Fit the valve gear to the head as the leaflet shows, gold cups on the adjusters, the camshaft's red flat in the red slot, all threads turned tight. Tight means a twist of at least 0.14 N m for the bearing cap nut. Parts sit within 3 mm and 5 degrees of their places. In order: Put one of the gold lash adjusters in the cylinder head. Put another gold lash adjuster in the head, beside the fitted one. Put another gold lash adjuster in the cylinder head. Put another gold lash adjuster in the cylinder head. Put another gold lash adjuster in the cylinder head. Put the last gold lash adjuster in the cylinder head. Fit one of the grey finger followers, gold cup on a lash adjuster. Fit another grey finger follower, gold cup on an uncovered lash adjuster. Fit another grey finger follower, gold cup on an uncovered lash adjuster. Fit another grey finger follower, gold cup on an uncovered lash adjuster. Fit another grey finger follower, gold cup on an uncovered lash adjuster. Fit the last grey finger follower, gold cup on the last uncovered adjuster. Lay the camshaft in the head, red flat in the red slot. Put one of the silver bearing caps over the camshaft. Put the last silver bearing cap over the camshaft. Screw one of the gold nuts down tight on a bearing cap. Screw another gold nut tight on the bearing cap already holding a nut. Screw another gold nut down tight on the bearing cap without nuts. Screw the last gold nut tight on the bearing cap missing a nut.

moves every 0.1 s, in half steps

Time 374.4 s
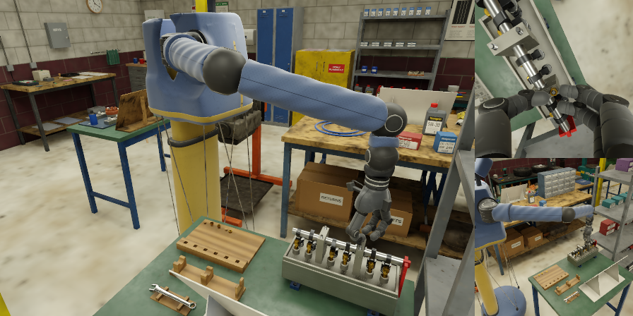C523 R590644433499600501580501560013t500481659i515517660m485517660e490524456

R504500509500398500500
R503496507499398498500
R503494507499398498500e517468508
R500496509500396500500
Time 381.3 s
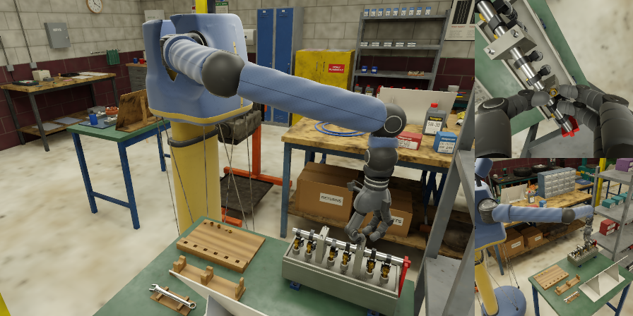C523 R590644433499600500584500554013t500481658i515517661m485516660e490525456

R503496507500398500500
R502496510500398500500
R502496510500398500500e519474509
R502496508498396501500e519470509
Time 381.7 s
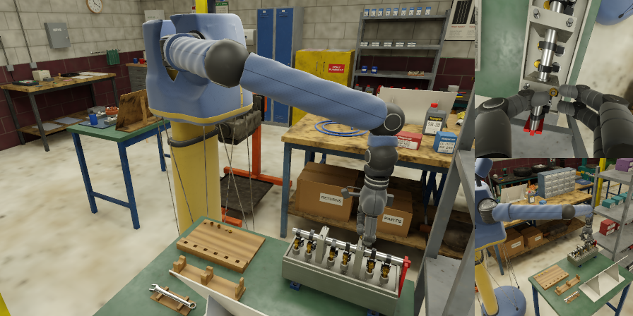C523 R590645434499600500523500597013t500481658i515517661m485516660e492518457

R500494509500394500500e514472507
R498496510500394500500e515470509
R497498508500396500500
R498496510500394500500
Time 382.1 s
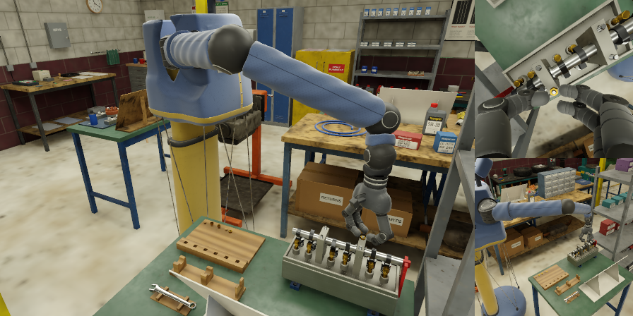C523 R590645435499600500446500584013t500481658i515517661m485516660e494510459

R495494509499394498500
R492496506499394498500
R491496504500394500500e519468513
R494496505500396500500e525466517
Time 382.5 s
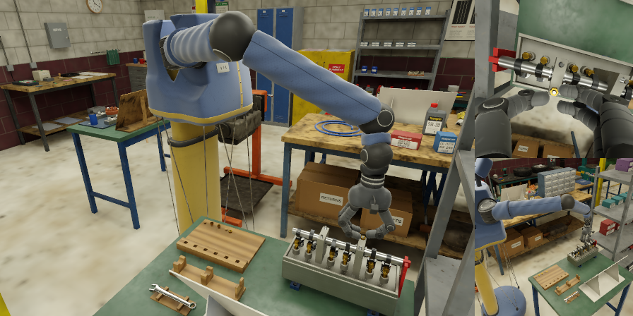C523 R589645436500600500402500519013t500481658i515517661m485516660e496502461

R495496504500396500500e524468518
R492496502500394500500
R493494499499396498500t500505500i500494499m500495500
R494498501499400498500
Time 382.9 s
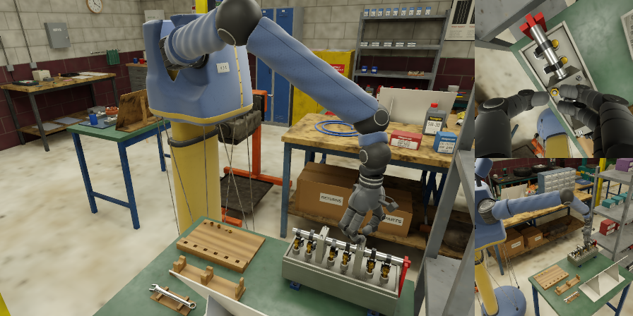C523 R588645436501600501417501444012t500482658i515516660m485516660e499493464

R495498498500408500500t500505500e519490513
R498496501500438500500t500504500i500500499m500495500
Rt500499500m500495500e506512499
Rm500495500
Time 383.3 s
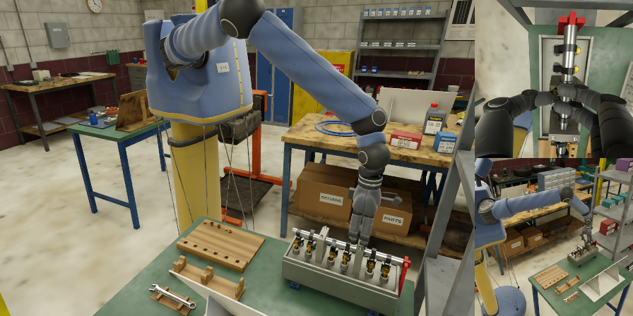C523 R587645435501600501451501413003t500487659i515515660m485510660e501491466

Rt500501499i500496499m500500499
R499496503498504501500t500506497i500493498m500498498
R500496504498536501500t500511494i500490496m500495496
R503498507500580500500t500515491i500486493m500491494
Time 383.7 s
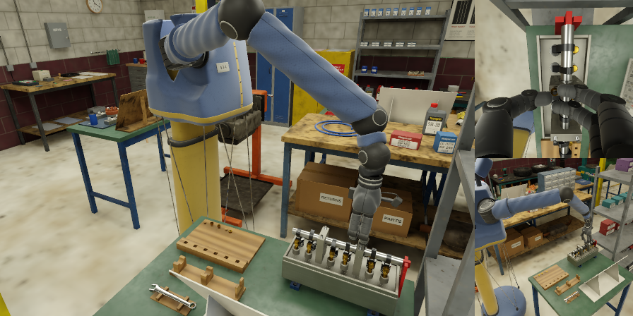C523 R587645435501600500442501419002t500487659i515514661m485507658e500492465

R503498507500604500500
R503498507500610500500t500515490i500483491m500494497
R504500505500608500500
R504500505502606499500t500515490
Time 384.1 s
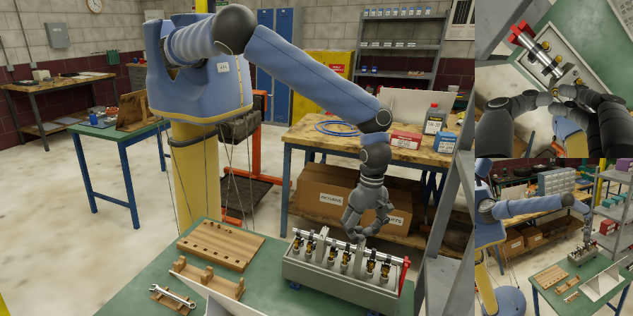C523 R589644436500600500401500485000t500488659i515515661m485501655e496501461

R504500505500606500500i500482491e498550492
R504500505500606500500
R503500503500604500500
R502500504500604500500e497546495
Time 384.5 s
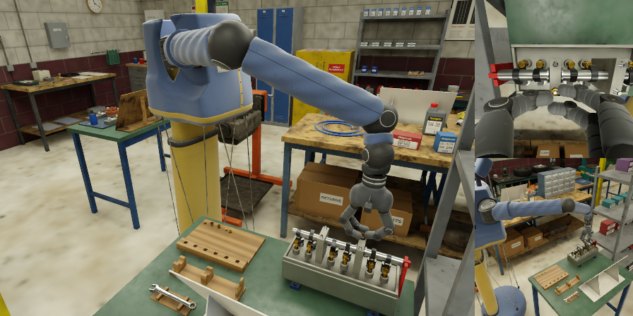C523 R590644435500600499420500559000t500488659i515515661m485501655e493509459

R502500504500606500500
R501500502500606500500
R501500502500604500500e504540498
R501500502500604500500
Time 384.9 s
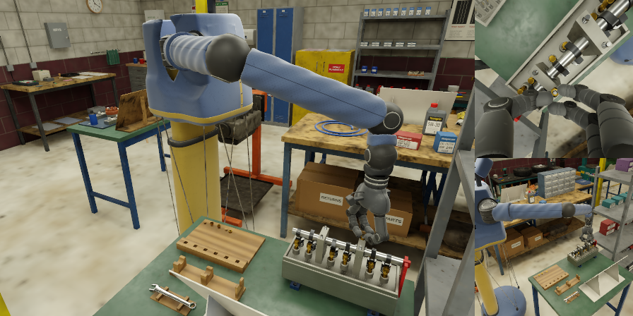C523 R590644434499600499486501599000t500487659i515515662m485501655e492517457

R501500502500604500500
R499500503499604498500
R498500501499604498500e496536500
R496500502500602500500
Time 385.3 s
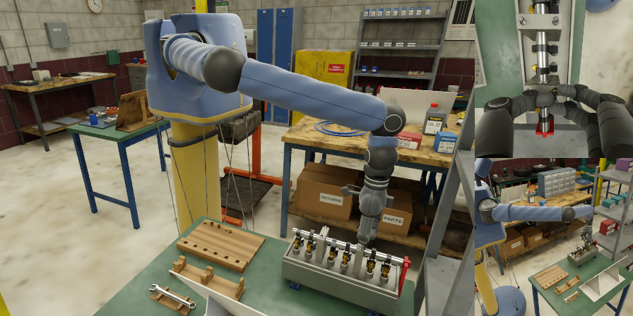C523 R590644433499600500559501580000t500487659i515515662m485501655e490524456

R497500503500600500500
R497500503500600500500
R495500504499600498500e493530499
R495500504499600498500
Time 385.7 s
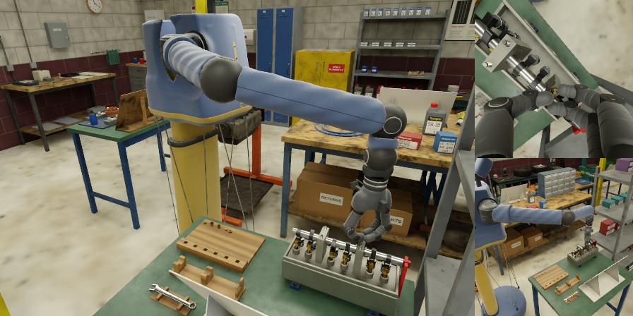C523 R589644432499600500598501518000t500488659i515515662m485501655e487530456

R496500506500600500500
R496500506500590500500e501510502
R498500505500576500500e508478503
R498500505500570500500e511466504
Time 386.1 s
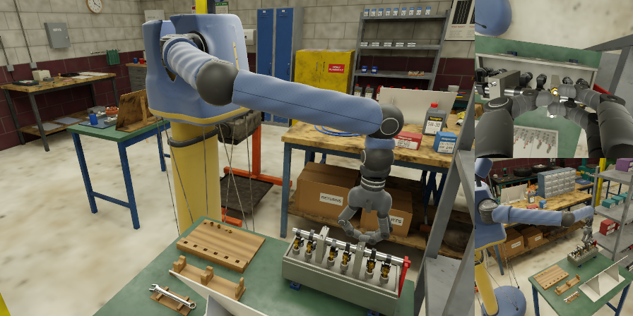C523 R587644433500600501589501453000t500488659i515515662m485501655e486530455

R499500507500568500500i500481489m500496498e515462504
R499500507500566500500e512476503
R499500507500566500500
R501500506500550500500
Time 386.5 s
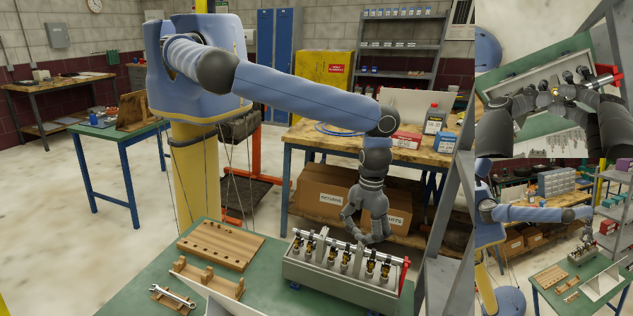C523 R587644433500600501555501417000t500487659i515515662m485500656e486525455

R500500504500524500500
hold
hold
Rt500511493i500486492m500498498
Rt500503498i500496498m500499499
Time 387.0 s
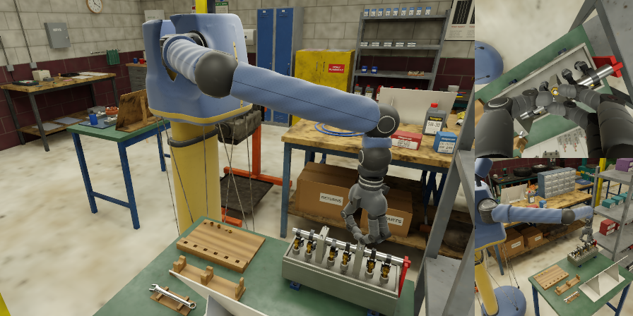C523 R587644433500600501547501412000t500487659i515516662m485500656e485526455

Rt500499500i500501500m500501500
Rt500497500i500502500m500502500
Rt500496500i500504500m500504500
Rt500495500i500505500m500506501
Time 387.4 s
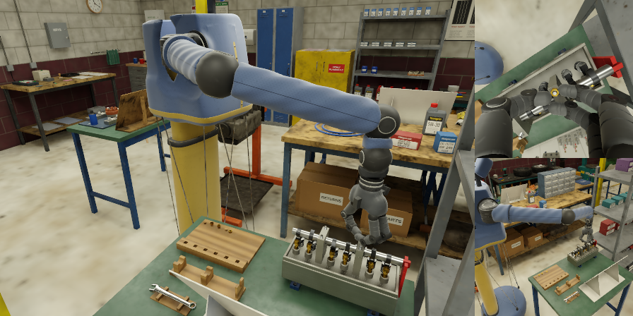C523 R587645433500600501546501411004t500484659i515517662m485503656e485526455

Rt500496500i500506499m500513503
Rm500512503
Rt500499499i500500498m500510503
Ri500496499
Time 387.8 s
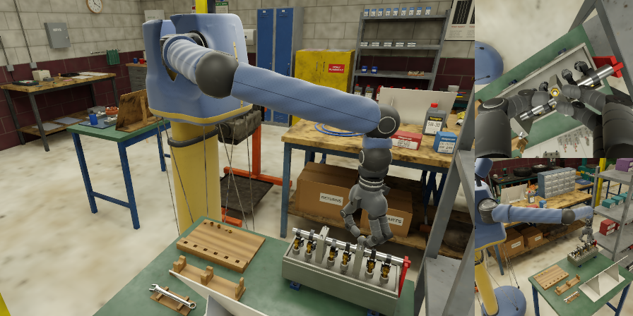C523 R587645433500600501546501411015t500481659i515521661m485515659e485526455

Rm500503501
Rm500502501
hold
hold
R500484504
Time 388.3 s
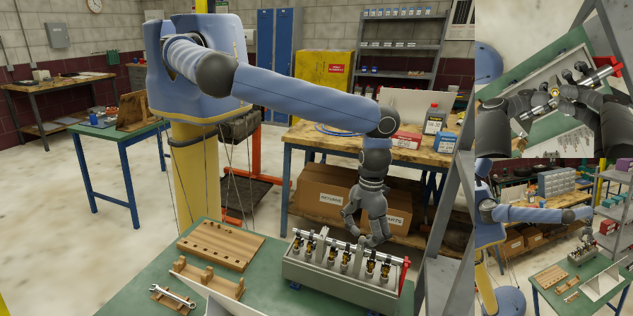C523 R587645433500600501546501411014t500481658i515518660m485517660e485526455

R498470505500498500500
R489460509500494500500
R479458516500488500500
R464472528500476500500
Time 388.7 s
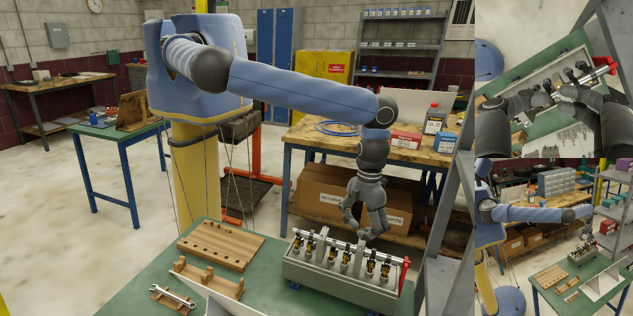C523 R585638435500600501551501414014t500481658i515518660m485517660e481522453

R450490539501466502500e467452491
R432506549501456502500e455458488
R422508556500448500500e440480486
R414514562500442500500
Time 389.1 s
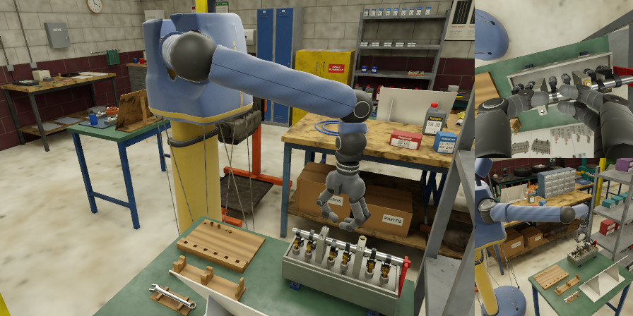C523 R571638444500600500575500434014t500481658i515518660m485517660e469514450

R412514563501440502500
R411514561501442502500e433498489
R412518563503442501500e434498491
R414522562503442501500e432510492
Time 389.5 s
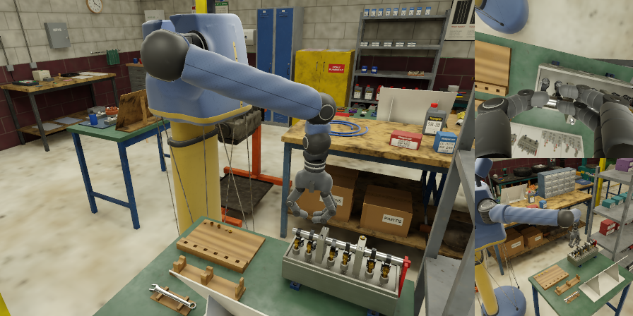C523 R551642457500600500596500473014t500481658i515518660m485517660e453513447

R416526561501444502500e430524492
R416536561501444502500e436528494
R417538558501444502500e441520496
R419542557501446502500e451518498
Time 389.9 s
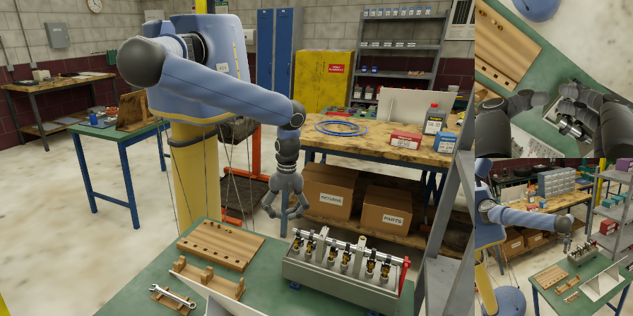C523 R533650469500600500599500516014t500481658i515518660m485517660e439517446

R421544558501448502500e453522499
R421544558501448502500e452522500
R417546558501446502500e450528501
R419544557500446500500e448524502
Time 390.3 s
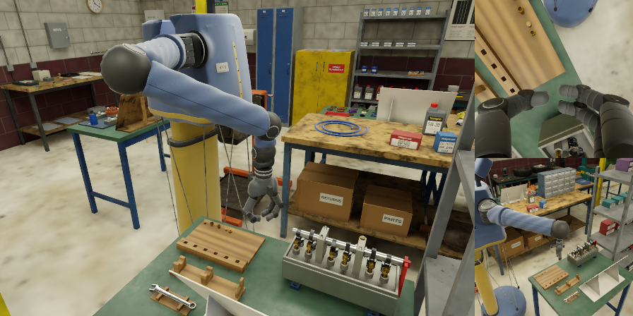C523 R515660481499600500584501554014t500481658i515518660m485517660e429521446

R419544559500446500500e451524503
R421544558502448499500e450524506
R424542555501450502500e449532504
R434536548501456502500e444546508
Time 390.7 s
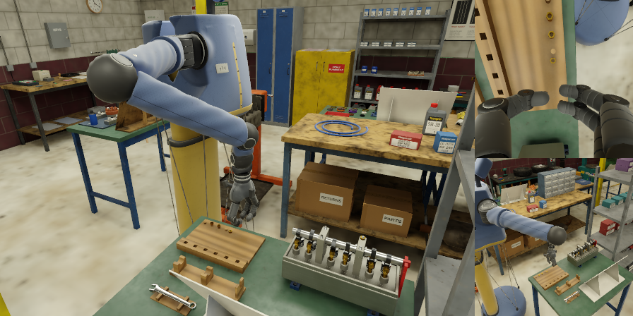C523 R498670493499600500557501582014t500481658i515517660m485517660e420527446

R448530540500466500500e440554512
R463538526500478500500
R480544514500488500500
R493538508500494500500
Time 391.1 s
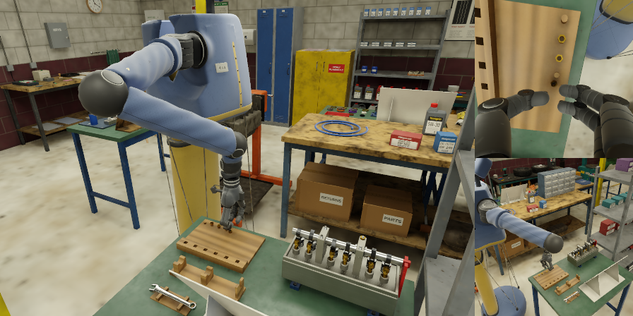C523 R489679498499600500540501592014t500481658i515517660m485517660e414536448

R500528504
R499514503
hold
hold
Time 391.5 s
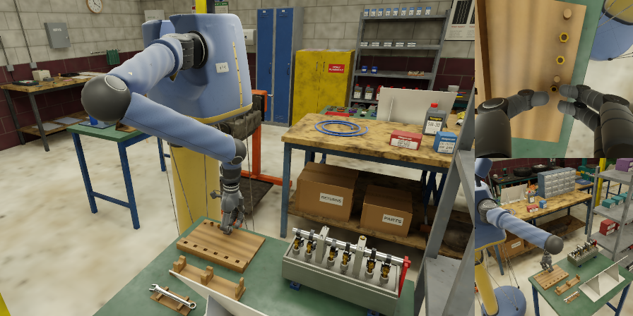C523 R489683499499600500539500592014t500481658i515517660m485517660e414539448

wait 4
R501498502
hold
R501498502
hold
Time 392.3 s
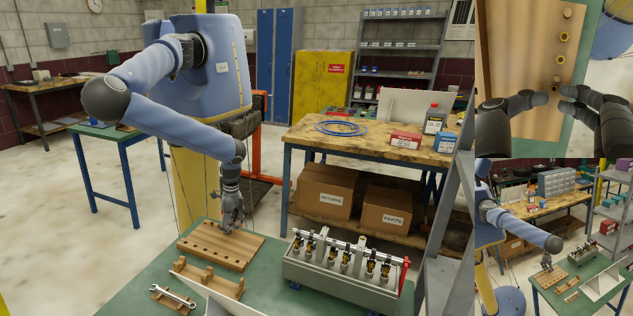C523 R489683498499600500539500592014t500481658i515517660m485517660e414539448

hold
hold
R499504503
R499512503
R499516503
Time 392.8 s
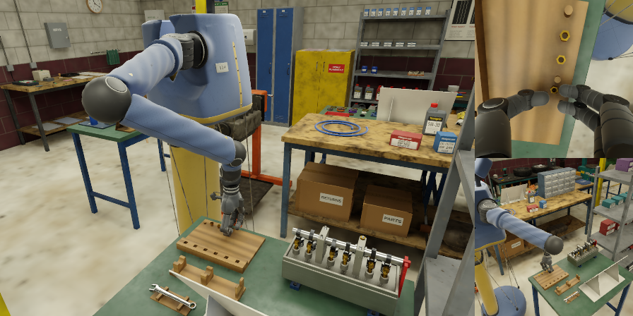C523 R489685498499600500540500592014t500481658i515517660m485517660e414540448

R501514502
R501506502
hold
Rt500504500i500496500m500496500
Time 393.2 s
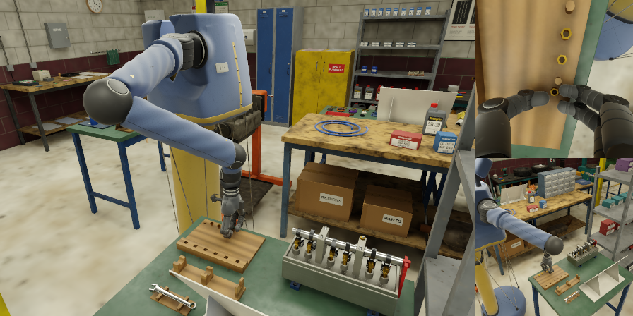C523 R489687498499600500539500592014t500481658i515517660m485517660e415541448

Rt500505500i500495500m500495500
Ri500495500
Rt500504500i500495500m500495500
Rt500499500i500499500m500495500
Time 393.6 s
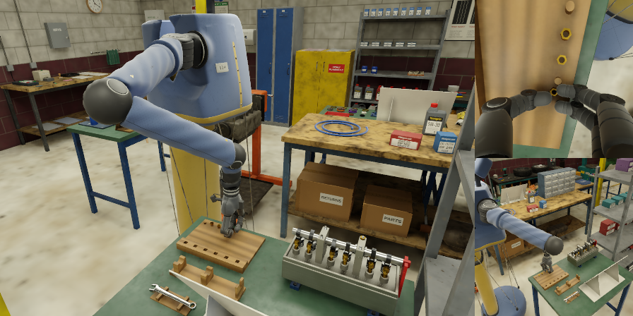C523 R489687498499600500539500592005t500485659i515513661m485512660e415541448

Rm500495500
Rt500500499i500498499m500500499
Rt500503499i500497499m500500499
Rt500505498i500495498m500499499
Rt500506498m500498499
Ri500494497
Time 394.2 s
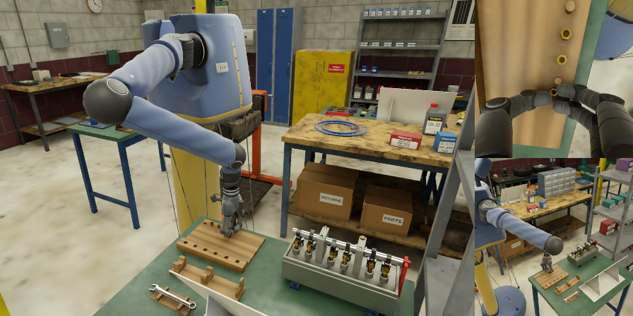C523 R489687498499600500539500592003t500485659i515513661m485508659e415541448

Rm500498499
Rt500505497
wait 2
R501486502
R503468501500498500500
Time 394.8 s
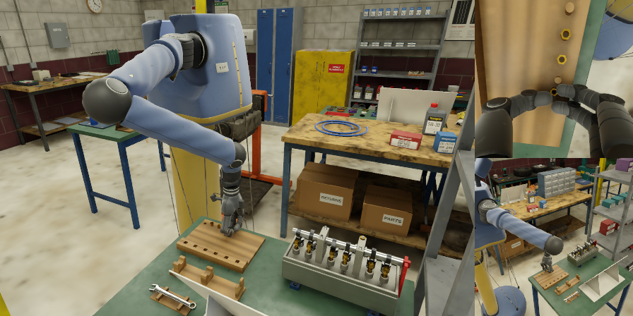C523 R490685498499600500539500592002t500485659i515513661m485507658e414540448

R507448497500492500500e491470500
R517438490500482500500
R533442476501466502500
R547450463501452502500
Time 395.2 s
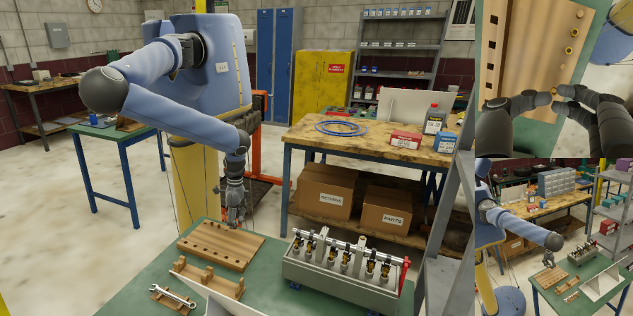C523 R495673494500600500521500598002t500485659i515513661m485507658e414533447

R561450452501440502500
R573446444498430501500e540458491
R578442440498422501500
R578442440498422501500
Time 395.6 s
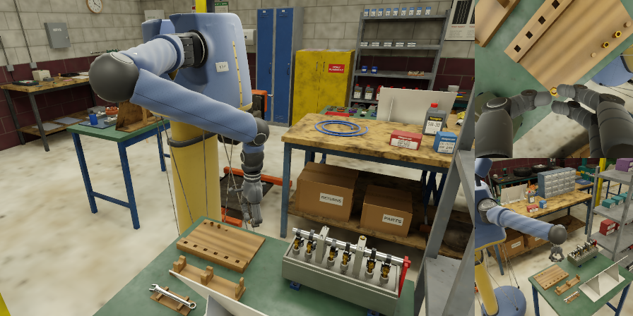C523 R511662481499600500468500595002t500485659i515513661m485507658e423525446

R576442441500422500500
R575442439499422498500e543456498
R579440437499422498500
R579442437497420499500
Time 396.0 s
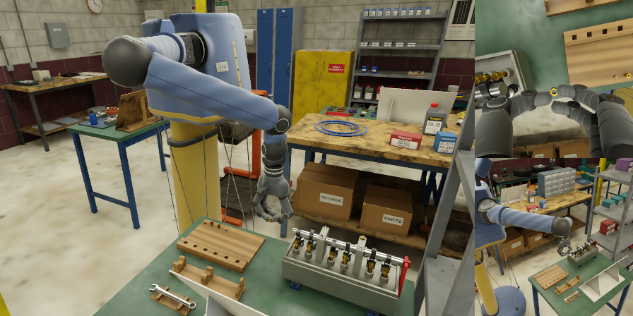C523 R528650467500600500420500560002t500485659i515513661m485507658e433516446

R581450436497418499500
R581456436498418501500e568466504
R582464434498416501500e569466506
R580470435497416499500e572472509
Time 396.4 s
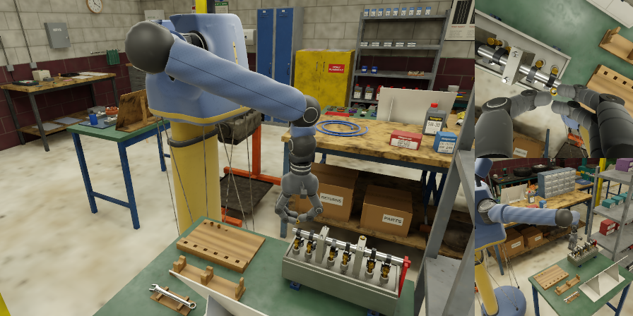C523 R546642453500600501400500502002t500485659i515513661m485507658e447508447

R581474436497416499500e578478510
R581474436497416499500e584476514
R581476436499416498500e590480518
R581474436499416498500
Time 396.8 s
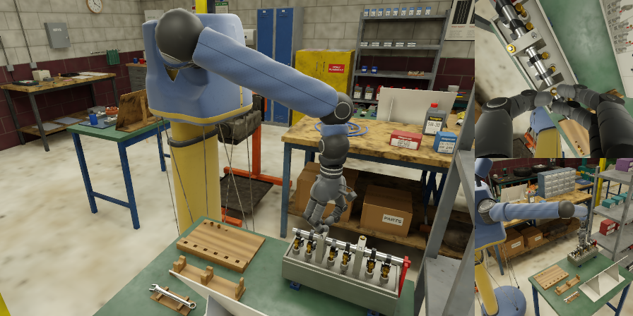C523 R564638438500600502418501442002t500485659i515513661m485507658e464502450

R578474440497422499500e582500520
R570478446497428499500e577512519
R555484457497440499500e568508519
R542488467497454499500
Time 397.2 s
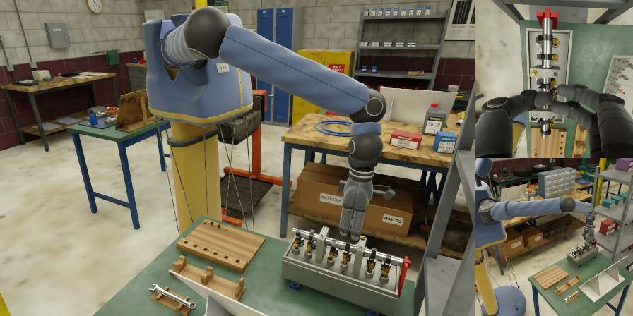C523 R578634427500600501456501410002t500485659i515513661m485507658e480501455

R528504478497468499500
R515526489497482499500
R507536497
R502534499500498500500
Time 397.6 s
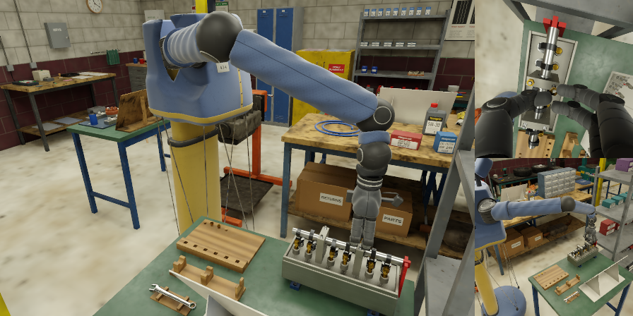C523 R581640424500600501467501406002t500485659i515513661m485507658e487504457

R499520503
hold
R500496504497500499500
hold
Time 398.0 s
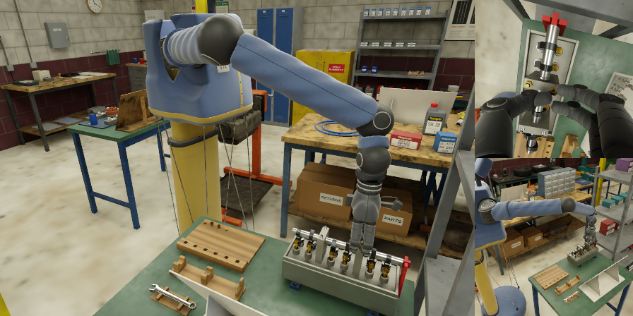C523 R581642424500600501467501405002t500485659i515513661m485507658e488505457

hold
hold
R499500503
R498504505
R498506505
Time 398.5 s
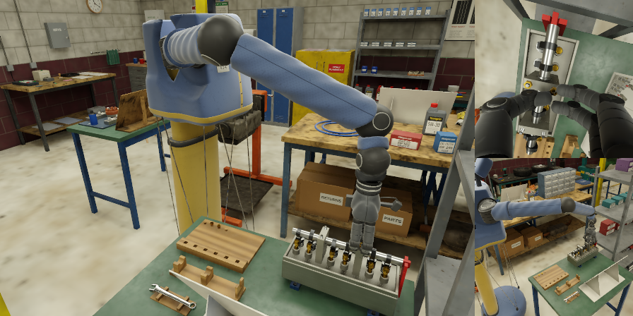C523 R581643424500600501467501406002t500485659i515513661m485507658e488506457

R500504504
hold
hold
R499498503
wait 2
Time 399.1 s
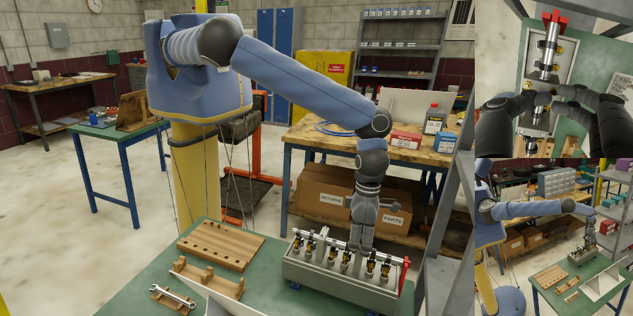C523 R581644424500600501467501405002t500485659i515513661m485507658e488506457

R503498505502542499500t500507496i500491495m500498499
R503498507502586499500t500508496i500490495
R503498507500602500500m500497499
R505498506500604500500t500509495i500489495
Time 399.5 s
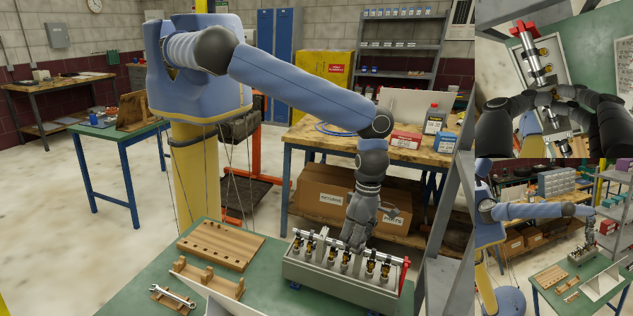C523 R582644425501600501420501440001t500486659i515514661m485504657e485512455

R507500506500604500500
R507500506501602502500
R506500504501602502500
R505500502500602500500e507534501
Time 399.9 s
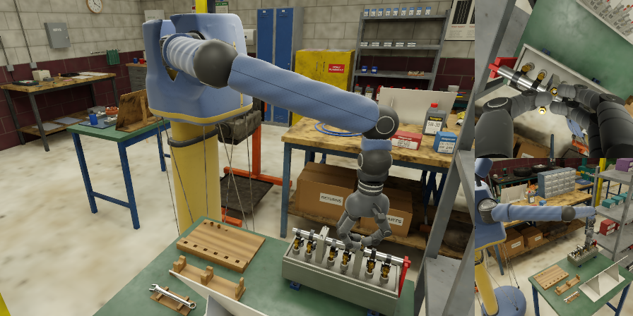C523 R583644425500600500401500513000t500486659i515514661m485504657e485519454

R505500502500604500500
R504500500500604500500
R503500501500602500500
R502500499500602500500
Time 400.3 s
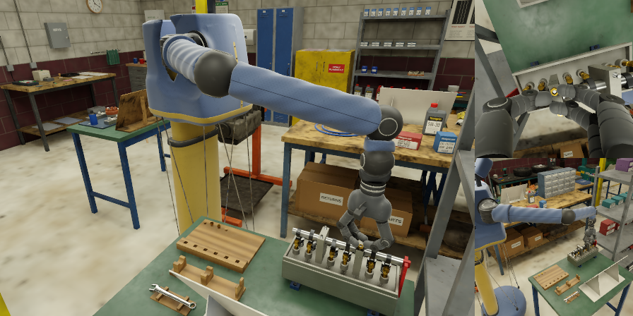C523 R585644424500600500438500578000t500486659i515514661m485504657e485525454

R502500499500602500500
R499500498501602502500e517528508
R499500498500602500500
R497500499500602500500
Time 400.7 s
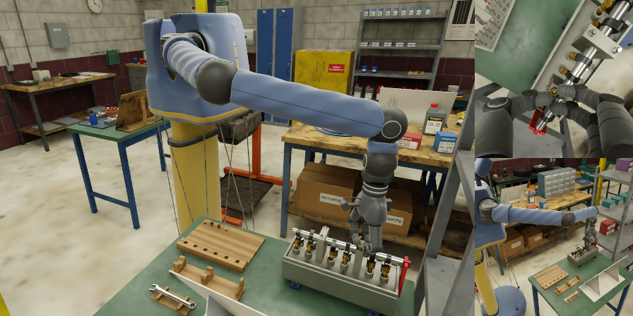C523 R585644423500600500509500600000t500486659i515514662m485504657e485530455

R496500500500604500500
R496500500500604500500
R494500501500602500500
R495500503500600500500e506522504
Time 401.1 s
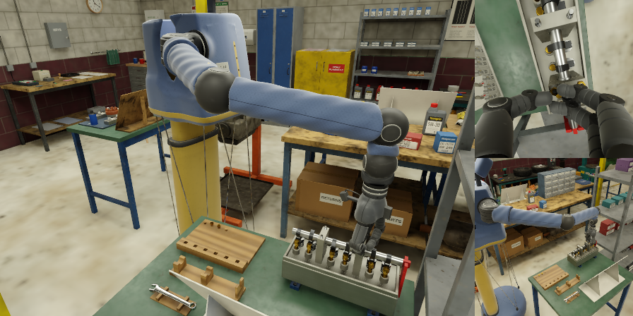C523 R584644422499600501576500565000t500486659i515514662m485504657e484536455

R493500503500600500500
R493500503500598500500
R494500505501596502500
R494500505500594500500e505516502
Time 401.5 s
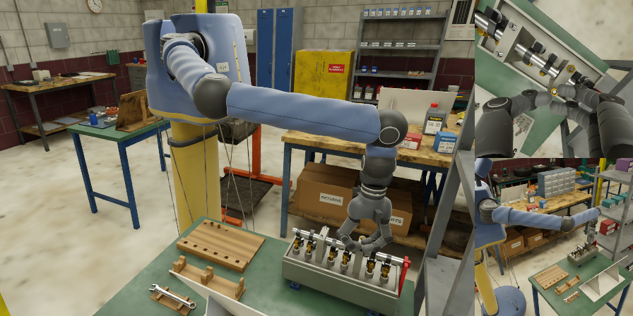C523 R583644421499600501600501498000t500486659i515514661m485504657e483540455

R494500507500594500500e503508501
R493500508500594500500e500506500
R495500509500594500500e503508501
R495500509500592500500e503510501
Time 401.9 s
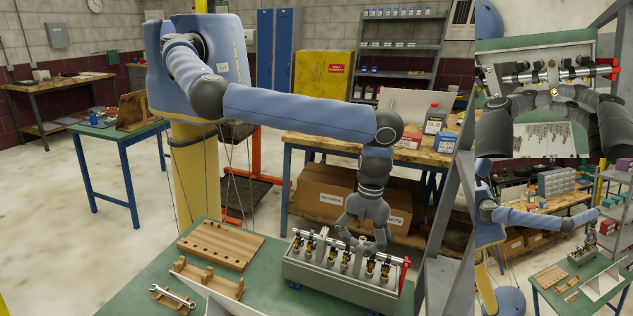C523 R582644422500600501575501434000t500486659i515514662m485504657e481541454

R496500511501592502500t500507496i500489494e502506504
R496500511501594502500t500503498i500495498e503504503
R498500510500594500500t500499500i500500501e503506501
R498500510500578500500t500498500i500502500m500502500e505512502
